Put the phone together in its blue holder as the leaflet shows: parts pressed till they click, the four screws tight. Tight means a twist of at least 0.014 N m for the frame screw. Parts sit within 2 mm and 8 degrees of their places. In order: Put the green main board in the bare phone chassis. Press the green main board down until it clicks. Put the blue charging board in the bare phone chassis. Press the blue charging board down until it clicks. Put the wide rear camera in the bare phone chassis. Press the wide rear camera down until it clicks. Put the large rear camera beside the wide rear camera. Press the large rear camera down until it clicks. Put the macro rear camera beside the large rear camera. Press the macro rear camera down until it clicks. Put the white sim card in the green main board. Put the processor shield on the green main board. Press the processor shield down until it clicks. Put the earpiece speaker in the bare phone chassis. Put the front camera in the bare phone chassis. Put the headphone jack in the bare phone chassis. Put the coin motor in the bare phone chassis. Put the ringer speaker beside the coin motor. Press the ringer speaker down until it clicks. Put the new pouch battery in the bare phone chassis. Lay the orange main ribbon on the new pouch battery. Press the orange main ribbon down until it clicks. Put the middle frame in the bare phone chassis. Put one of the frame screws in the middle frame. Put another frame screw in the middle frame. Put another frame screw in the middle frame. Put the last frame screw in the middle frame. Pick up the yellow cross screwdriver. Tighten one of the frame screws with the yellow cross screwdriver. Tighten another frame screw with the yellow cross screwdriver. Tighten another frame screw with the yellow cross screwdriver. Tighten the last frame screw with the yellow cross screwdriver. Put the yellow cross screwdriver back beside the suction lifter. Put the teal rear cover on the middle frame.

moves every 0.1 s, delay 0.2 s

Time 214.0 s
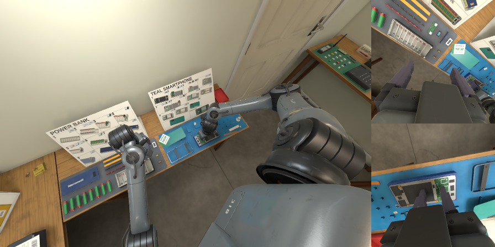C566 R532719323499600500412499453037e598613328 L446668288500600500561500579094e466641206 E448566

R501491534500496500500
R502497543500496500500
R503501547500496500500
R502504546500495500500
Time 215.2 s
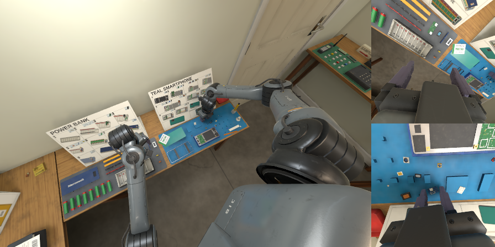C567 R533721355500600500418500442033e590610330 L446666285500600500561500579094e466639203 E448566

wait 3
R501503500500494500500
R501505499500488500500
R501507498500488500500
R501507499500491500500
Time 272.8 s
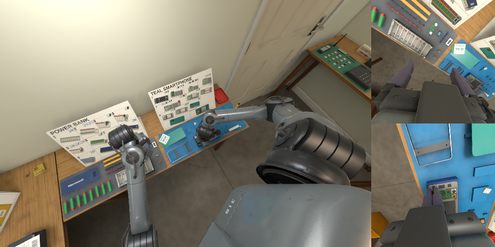C566 R526718310500600500455500589006e596621318 L446667285500600500561500579094e466639203 E448566

hold
R500499500
R500497500500500500515
R500496500
R500497500
hold
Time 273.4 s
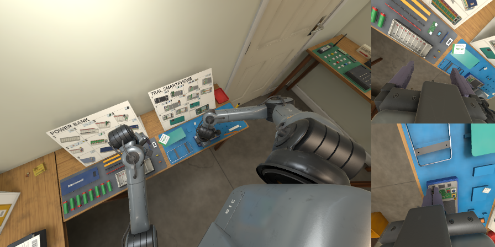C567 R526717310500600500455500589006e596621318 L446667285500600500561500579094e466639203 E448566

R500499500
hold
hold
hold
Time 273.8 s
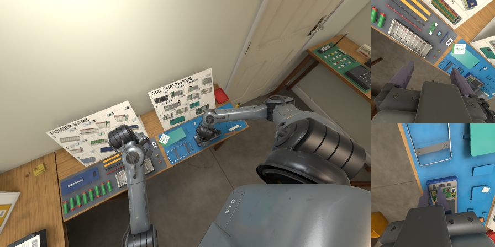C566 R526716310500600500455500589021e596621318 L446667285500600500561500579094e466639203 E448566

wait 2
R499495506500502500504
R496490514500504500500
R491492529500507500500
R488497541500511500500
R486500548500513500500
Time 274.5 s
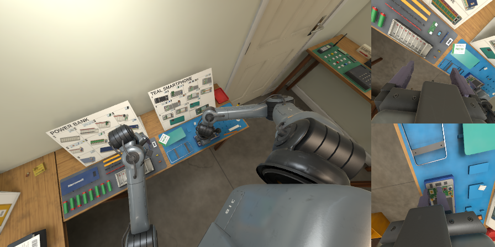C567 R525714314500600500459500591025e595620320 L446667285500600500561500579094e466639203 E448566

R486503550500513500500
R486505548500513500500
R488508543500512500500
R491511530500508500500
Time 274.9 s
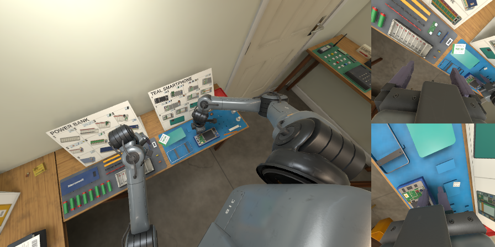C566 R519714335500600500477500597025e586621323 L446667285500600500561500579094e466639203 E448566

R495512517500505500500
R498508506
hold
R500500501
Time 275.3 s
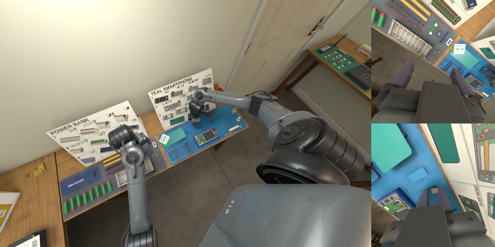C566 R515719347500600499488501599025e580623323 L446667285500600500561500579094e466639203 E448566

hold
hold
R500500499
hold
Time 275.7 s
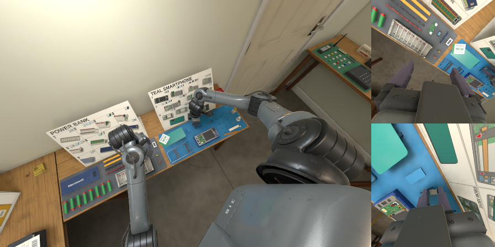C566 R515719347500600500488500599025e580623324 L446667285500600500561500579094e466639203 E448566

hold
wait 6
R500506500500501500500
R500511500500502500500
R500508499
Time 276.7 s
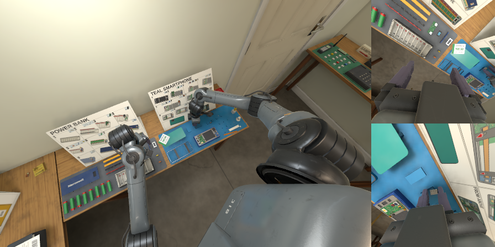C566 R515719347500600500488500599025e580623323 L446667285500600500561500579094e466639203 E448566

hold
R501500501
R501500501501500500490
R500500500
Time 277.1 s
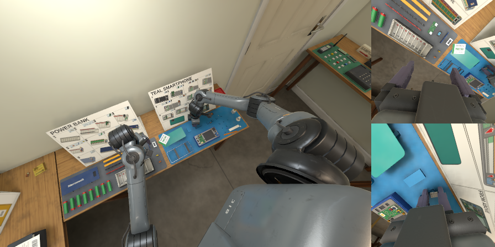C567 R515722347500600500490500599025e579624323 L446667285500600500561500579094e466639203 E448566

hold
hold
hold
hold
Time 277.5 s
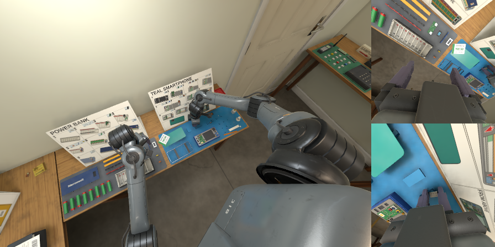C567 R515722347500600501490500599019e580624323 L446667285500600500561500579094e466639203 E448566

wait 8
R501493498500502500500
R501486495499506500500
R504483487499516500500
R507485478500526500500
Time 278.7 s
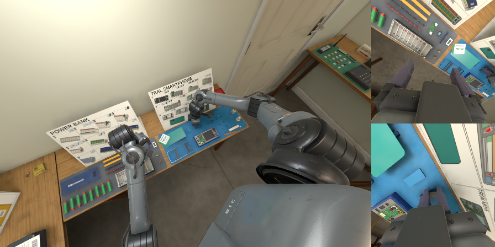C566 R516719346500600500494500600019e581623323 L446667285500600500561500579094e466639203 E448566

R510490471500532500500
R511495468500535500500
R510497468500537500500
R510498468500537500500e515504488
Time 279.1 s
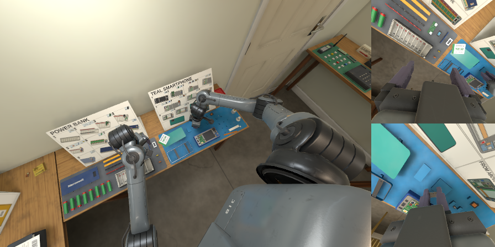C566 R519714336500600500533500595019e589625318 L446667285500600500561500579094e466639203 E448566

R510499469499537500500e514500492
R509500471499534500500e512502490
R507503478500525500500
R504506486500515500500
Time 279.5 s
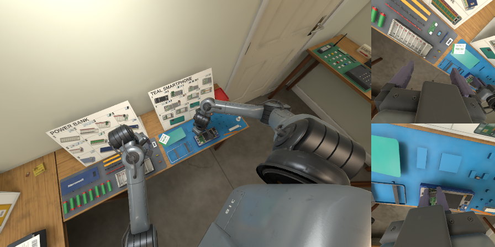C567 R523713322500600500578500563019e595626313 L446666285500600500561500579094e466639203 E448566

R502505495500507500500
hold
R500500500
hold
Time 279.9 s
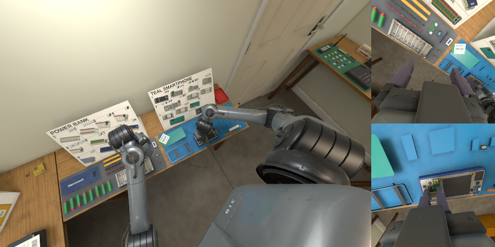C567 R525715317500600500589500546019e597627311 L446666285500600500561500579094e466639203 E448566

hold
hold
hold
R500504500
R500508500
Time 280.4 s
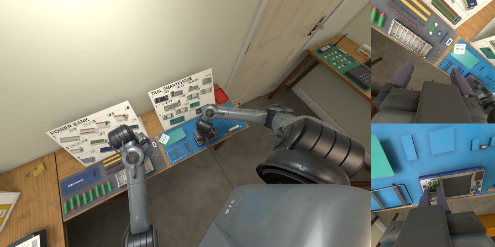C566 R525715317500600500589500546019e597627311 L446666285500600500561500579094e466639203 E448566

R500506499
R500502499500500500510
R500500500500500500506
hold
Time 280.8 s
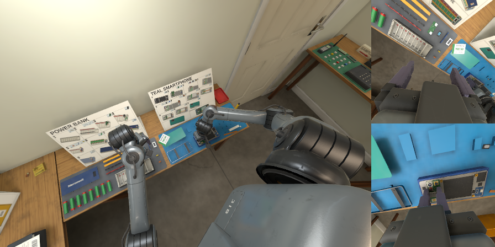C567 R525717317500600500589500546019e597628310 L446666285500600500561500579094e466639203 E448566

hold
hold
hold
hold
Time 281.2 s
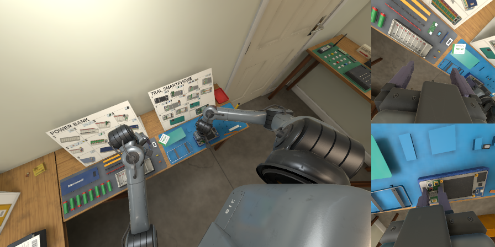C566 R525717317500600500589500546025e597628310 L446666285500600500561500579094e466639203 E448566

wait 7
R499497498
R497496495
R494497490
R493500487
R496504490
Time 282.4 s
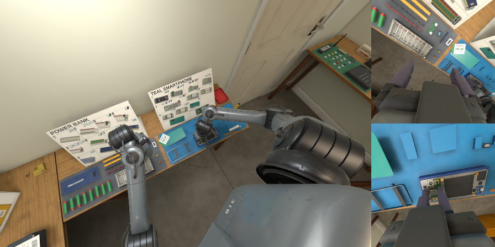C566 R524716315500600500589500546025e596628309 L446666285500600500561500579094e466639203 E448566

R499507497
R501508500
R501509500
hold
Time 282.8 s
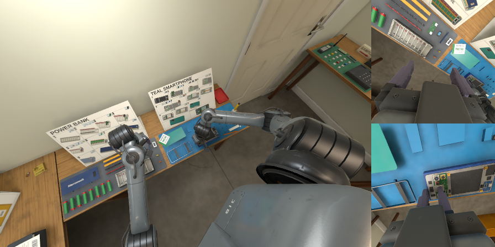C567 R523717312500600500589500546025e595630308 L446666286500600500561500579094e466639203 E448566

hold
hold
R501500501
R502492504
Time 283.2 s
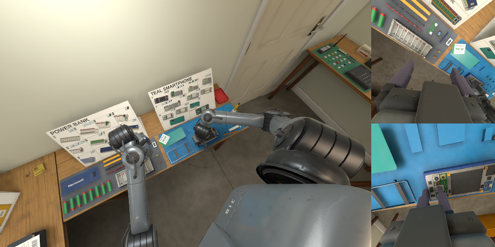C566 R523718312500600501589499546025e595630308 L446667285500600500561500579094e466639203 E448566

R508487516
R514487531500500501475
R520493542
R523499548
